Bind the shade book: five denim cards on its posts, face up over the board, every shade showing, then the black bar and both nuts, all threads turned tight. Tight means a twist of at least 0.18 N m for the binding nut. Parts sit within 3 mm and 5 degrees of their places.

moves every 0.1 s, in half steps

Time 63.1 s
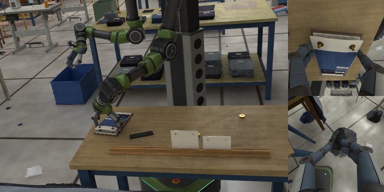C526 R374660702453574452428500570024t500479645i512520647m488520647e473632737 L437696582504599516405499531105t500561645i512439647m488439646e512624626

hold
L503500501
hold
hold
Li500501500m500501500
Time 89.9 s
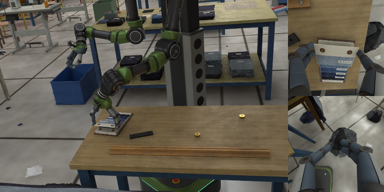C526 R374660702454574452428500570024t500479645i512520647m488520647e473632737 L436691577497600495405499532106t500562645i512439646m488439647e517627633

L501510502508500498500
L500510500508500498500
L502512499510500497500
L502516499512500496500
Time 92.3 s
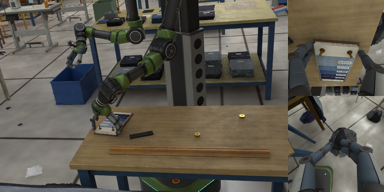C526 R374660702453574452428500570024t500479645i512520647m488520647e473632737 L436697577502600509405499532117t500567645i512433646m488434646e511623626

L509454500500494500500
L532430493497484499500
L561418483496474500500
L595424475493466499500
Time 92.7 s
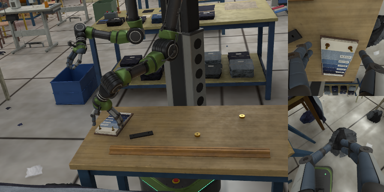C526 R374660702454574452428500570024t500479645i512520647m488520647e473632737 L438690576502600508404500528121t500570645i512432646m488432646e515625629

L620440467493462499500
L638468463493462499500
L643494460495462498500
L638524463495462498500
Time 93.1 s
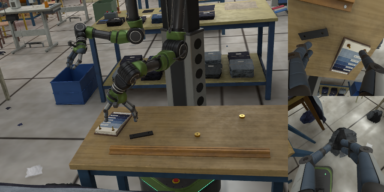C526 R374660702453574452428500570024t500479645i512520647m488520647e473632737 L458681570500600504400500506121t500570645i512432646m488432646e526629636

L624548467493462499500
L595560475493466499500
L565560483495472498500
L536542491
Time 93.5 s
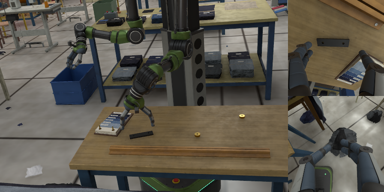C526 R374660702453574452428500570024t500479645i512520647m488520647e473632737 L475689565500600501401500487121t500570645i512432646m488432646e533631642

hold
L507508501497496499500
L503502501
hold
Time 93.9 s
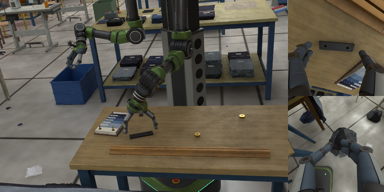C526 R374660702454574452428500570024t500479645i512520647m488520647e473632737 L477693565501600501401501483121t500570645i512432646m488432646e534631644

hold
hold
L501512502
L501524502
L501532502
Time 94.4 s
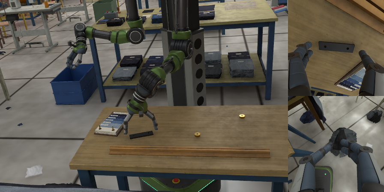C526 R374660702453574452428500570024t500479645i512520647m488520647e473632737 L477694565501600500402501483121t500570645i512432646m488432646e534631644

L501530502
L501526502
L501522502
hold
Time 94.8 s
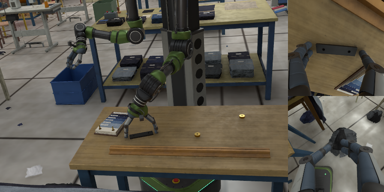C526 R374660702453574452428500570024t500479645i512520647m488520647e473632737 L477699565501600500402501483121t500570645i512432646m488432646e534631643

hold
hold
hold
Lt500490500i500510500m500509500
Lt500496501i500504501m500503501
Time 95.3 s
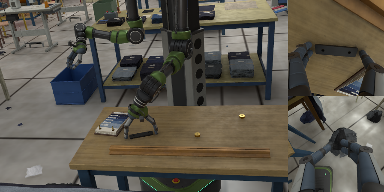C526 R374660702453574452428500570024t500479645i512520647m488520647e473632737 L477699565500600500402500483118t500569645i512434646m488433646e533631643

Lt500490503i500507502m500507502
Lt500485502i500512502m500512502
Lt500483502i500513502m500513502
hold
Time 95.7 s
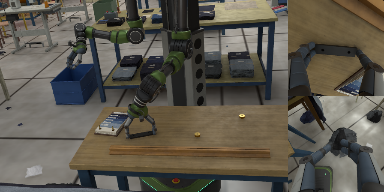C526 R374660702453574452428500570024t500479645i512520647m488520647e473632737 L477699565500600500402500483104t500561646i512440647m488440648e533631643

Li500511501m500510501
hold
Lt500487501
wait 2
L499488503
L494468505500504500500
L473444513500512500500
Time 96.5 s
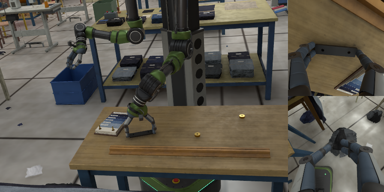C526 R374660702453574452428500570024t500479645i512520647m488520647e473632737 L476697565501600500401501484103t500560646i512440647m488440647e533631643

L450428525500520500500
L422426536500530500500
L402434546500536500500
L386454554500542500500
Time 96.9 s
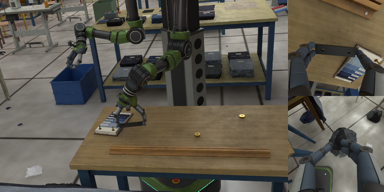C526 R374660702453574452428500570024t500479645i512520647m488520647e473632737 L464686570501600500400501499103t500560646i512440647m488440647e531631642

L379476558500544500500
L377496559500544500500
L384508555501542502500
L404514545501536502500
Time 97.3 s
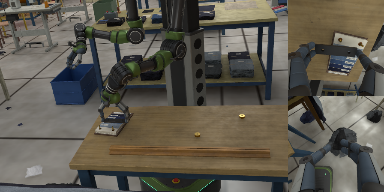C526 R374660702453574452428500570024t500479645i512520647m488520647e473632737 L447685578501600499402502520103t500560646i512440647m488440647e523629637

L430512535501528502500
L457508521
L477502512501510502500
L492502506
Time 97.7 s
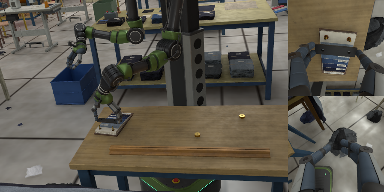C526 R374660702454574452428500570024t500479645i512520647m488520647e473632737 L438687582501600499405501532103t500560646i512440647m488440647e518628635

hold
hold
hold
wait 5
L496498487
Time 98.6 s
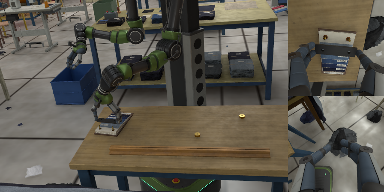C526 R374660702453574452428500570024t500479645i512520647m488520647e473632737 L438687582501600500405501533103t500560646i512440647m488440647e518627635

L491500473500498500500
L488500463
L489502465
hold
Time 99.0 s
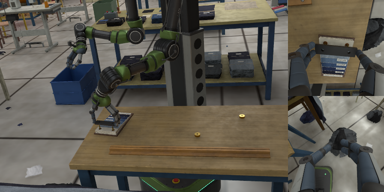C526 R374660702454574452428500570024t500479645i512520647m488520647e473632737 L436687578501600500405501532103t500560646i512440647m488440647e515626631

hold
L501498497
hold
hold
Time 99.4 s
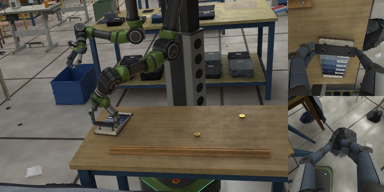C526 R374660702453574452428500570024t500479645i512520647m488520647e473632737 L435687576501600500405501532103t500560646i512440647m488440647e514625630

hold
L500502500
L500504500
L500506500
L502508499
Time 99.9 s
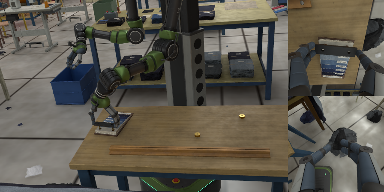C526 R374660702454574452428500570024t500479645i512520647m488520647e473632737 L435688576501600500405501532103t500560646i512440647m488440647e514625630

L503510501
L503510501
L503514501
L503520501
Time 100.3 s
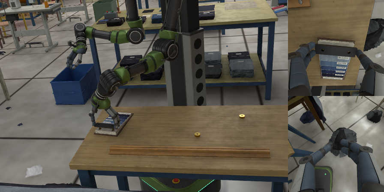C526 R374660702453574452428500570024t500479645i512520647m488520647e473632737 L435690576501600500405501532103t500560646i512440647m488440647e514625630

L501522502
L500522500
L500516500
hold
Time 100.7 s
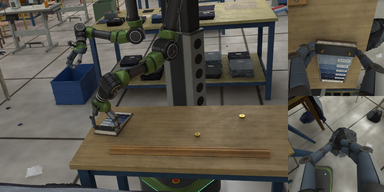C526 R374660702453574452428500570024t500479645i512520647m488520647e473632737 L435694576501600500405501532103t500560646i512440647m488440647e514625629

L503502501
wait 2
Lt500493501i500505501m500505501
Lt500499500i500500501m500500501
Lt500502500i500498500m500498500
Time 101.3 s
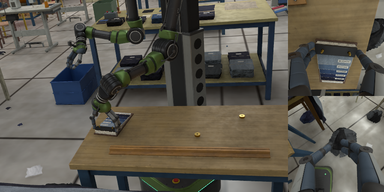C526 R374660702453574452428500570024t500479645i512520647m488520647e473632737 L435694576501600500405501532107t500562646i512438647m488438647e514625629

Lt500503500i500498500m500498500
Lt500504500i500497500m500497500
hold
Lt500503500m500499500
Lm500499499
hold
Li500499499
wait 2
L504478500499498498500t500492500i500507500m500509500
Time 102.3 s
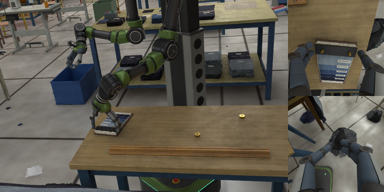C526 R374660702453574452428500570024t500479645i512520647m488520647e473632737 L435694576501600500405501532115t500567645i512435646m488435646e514625629

L509456500t500488500i500512500m500512500
L530428494499494498500t500488500i500512500m500512500
L556412488498492496500t500489500i500512500m500512500
L590414480500488496500t500488500i500512500m500512500
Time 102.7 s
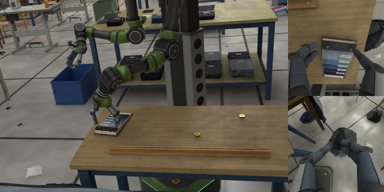C526 R374660702454574452428500570024t500479645i512520647m488520647e473632737 L439685575502600499404502530090t500554646i512447646m488448646e516626631

L615428476499486494500t500488500i500512500m500512500
L636448473499486494500t500488500i500512500m500512500
L646466470499488494500t500488500i500512500m500512500
L650484470499488494500t500488500i500512500m500512500
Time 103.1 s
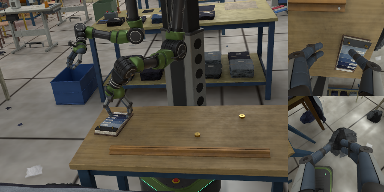C526 R374660702454574452428500570024t500479645i512520647m488520647e473632737 L458676571504600499403504523062t500540646i512461646m488462647e525629635

L650496470500490496500t500488500i500512500m500512500
L650506470500490496500t500497500i500502500m500502500
L652512469500490496500t500493498i500505499m500505499
L649518468499490494500t500499500i500501500m500501500
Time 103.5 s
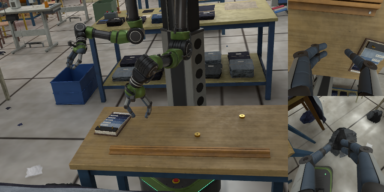C526 R374660702454574452428500570024t500479645i512520647m488520647e473632737 L478676566506600499402506518044t500531646i512469647m488470647e532631640

L650524470499490494500t500494499i500505500m500505500
L649528468499490494500t500499501i500502501m500502501
L649532471499490494500t500497500i500503500m500502500
L648536469499490494500t500501500i500501500
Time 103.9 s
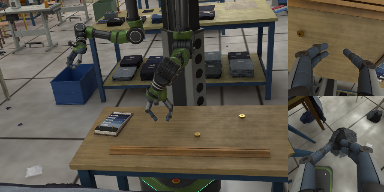C526 R374660702453574452428500570024t500479645i512520647m488520647e473632737 L501679561508600499401508512037t500527645i512472647m488473647e536631643

L646538470499488494500t500501500
L642542472499488494500
L636542473499488494500
L614538477499488494500
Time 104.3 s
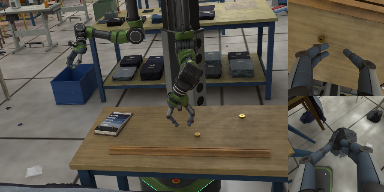C526 R374660702453574452428500570024t500479645i512520647m488520647e473632737 L526686556511599500401511505037t500528645i512473647m488474646e539631641

L589532482499488494500
L555520490
hold
L511502499
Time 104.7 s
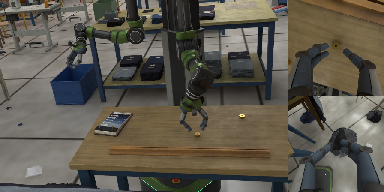C526 R374660702453574452428500570024t500479645i512520647m488520647e472632737 L538691553513599500401513500037t500528645i512473647m488474646e540631639

hold
hold
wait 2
L501506502500498504500
L503512501499498512500
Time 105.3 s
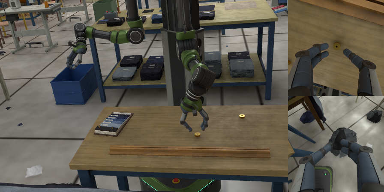C526 R374660702453574452428500570024t500479645i512520647m488520647e473632737 L538691553513599500401513500037t500528645i512473647m488474646e540631639

L504520500500498518500
L504524500501500520500
L504526500501500515500
L504528503500500509500
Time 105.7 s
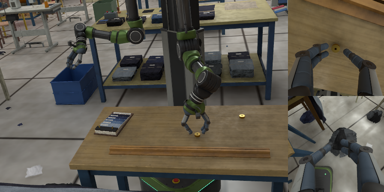C526 R374660702453574452428500570024t500479645i512520647m488520647e473632737 L538695553504600500400504499037t500528645i512473647m488474646e541630638

L502526504
L501524502
hold
L501508502
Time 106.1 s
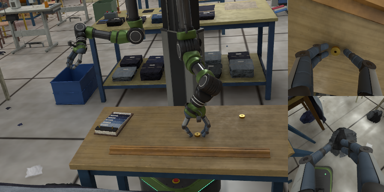C526 R374660702453574452428500570024t500479645i512520647m488520647e473632737 L538699553503600500400503499037t500528645i512473647m488474646e541630637

hold
hold
Lt500496500i500504500m500504500
Lt500489500i500512500m500511500
Lt500497500i500502500m500502500
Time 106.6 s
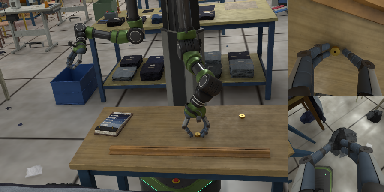C526 R374660702453574452428500570024t500479645i512520647m488520647e472632737 L538699553503600500400503499026t500523645i512479647m488479647e541630637

Lt500493499i500505499m500505499
Lt500489497i500508498m500508498
Lt500489497i500509498m500509498
L501500502
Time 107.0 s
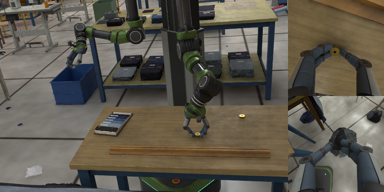C526 R374660702453574452428500570024t500479645i512520647m488520647e472632737 L538699553503600500400503499016t500516644i512484646m488483646e541630638

Lt500493498i500506499m500508498
Lt500496499i500503499m500505499
hold
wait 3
L499500503
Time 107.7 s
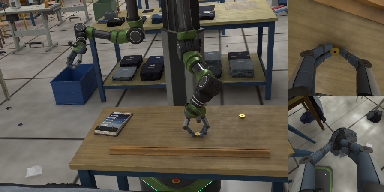C526 R374660702453574452428500570024t500479645i512520647m488520647e472632737 L538699553503600500400503499016t500516644i512484646m488483646e541630637

hold
hold
R505506482504500498500 L495486503
R508516458506500495500 L485472505500498500500
R516526425510500493500 L455464513500494500500
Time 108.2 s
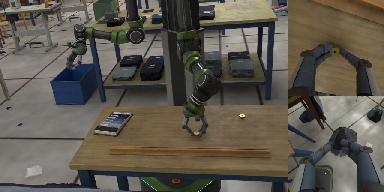C526 R375661698455576453428500570024t500479645i512520647m488520647e473632737 L537697553503600500400503499016t500517644i512484646m488483646e541630638

R528532399513500491500 L423464520500490500500
R541532381518500491500 L393470528499488498500
R555530372519500493500 L376472533499488498500
R568524372518500496500 L367476537500488500500t500494498i500504499m500507498
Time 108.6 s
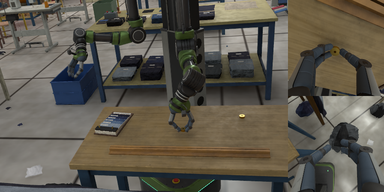C526 R381666680458582461428496570024t500479645i512520647m488520647e473632739 L521692557504600500400504493016t500517644i512484646m488483646e539631644

R578518374517498498500 L362478537498490501500t500493498i500505499m500508498
R589512378513498500500 L362480537498490501500t500492497i500506498m500509497
R596506383512498501500 L360482538498492501500m500508497
R603504388508498503500 L360484538501492502500t500492497m500509497
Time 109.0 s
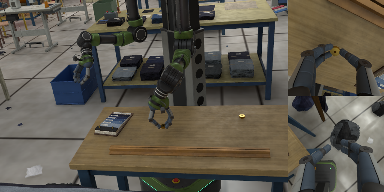C526 R394669661458585468428491569024t500479645i512520647m488520647e473631741 L499689563505600500401505488015t500516644i512485646m488484646e537632648

R608502393504496504500 L360484538501492502500
R612502397500496504500 L360486538501492502500
R615504403496494506500 L360488538498492501500
R619506407493494504500 L360488538498492501500
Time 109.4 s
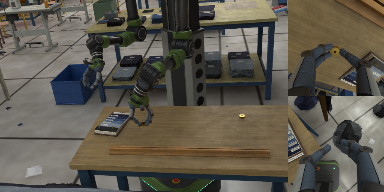C526 R411669645456584469427487567024t500479645i512520647m488520647e472631744 L477688568505600501402505483015t500516644i512485646m488484646e535631646

R622508413491492504500 L359488536498492501500
R626512417489490501500 L360488538501492502500
R628518421487490502500 L360490538501492502500
R629522427487488500500 L360492538501490502500
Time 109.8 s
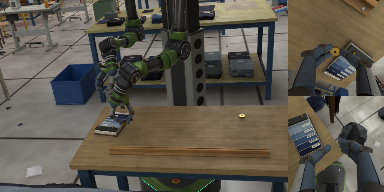C526 R430672631457582463424489565024t500479645i512520647m488520647e470631745 L455686574505600501402505479015t500516644i512485646m488484646e529630642

R630528433486488498500 L360494538498490501500
R632534437483486497500 L362496537498490501500
R633540443483486497500 L370498535500490500500
R629546449485486496500 L393502531500490500500
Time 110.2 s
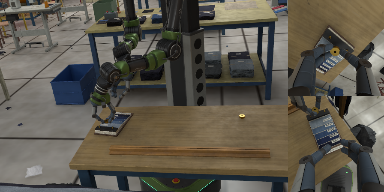C526 R450677621460579453420495560024t500479645i512520647m488520647e468632744 L434686579506600501404506474015t500516644i512485646m488484646e518628637

R621550456485486496500 L419504525500490500500
R590560464489488496500 L450504516
R553568472492492497500 L473502509t500493498i500504499m500508497
R519572475 Lt500495499i500503500m500506498
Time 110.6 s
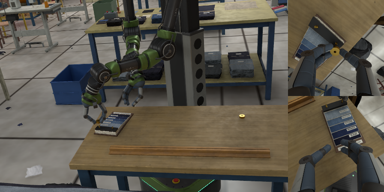C526 R464686615464577447417499556024t500479645i512520647m488520647e467632740 L426687581506600502405506470015t500516644i512485646m488484646e511625634

R501572479 L496498502501498502500
R496560487 Li500503499
R496544493
R499526498 L501498502
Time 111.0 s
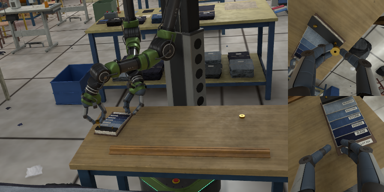C526 R463696612464576446417500555024t500479645i512520647m488520647e467632736 L425687581505600502405506469016t500517645i512485646m488484646e511625634

hold
hold
hold
hold
hold
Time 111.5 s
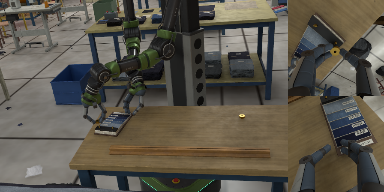C526 R463696612464576446417499555024t500479645i512520647m488519646e467632735 L425687582505600502405506469016t500517645i512484646m488484646e511625634

R502508504m500501501
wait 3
Rm500502501 L505498493498500501500
L509500487497500504500
Rm500502502 L510502484
L508506485498502505500
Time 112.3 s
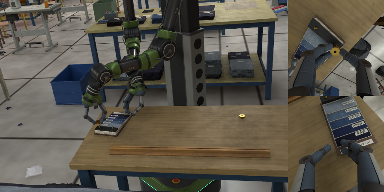C526 R463696612464576446417499555024t500479645i512520647m488520646e467632735 L426687580504600501405504469016t500517645i512484646m488484646e511626634

L506504490
Rm500502502
hold
hold
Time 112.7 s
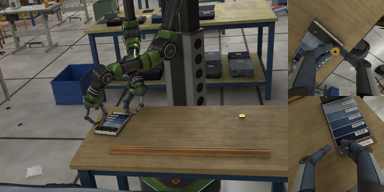C526 R463696612464576446417499555024t500479645i512520647m488519646e467632735 L427688579502600501405503470016t500517645i512484646m488484646e512626634

L501504502
Rm500503502 L501506502
L501510502
L501510502
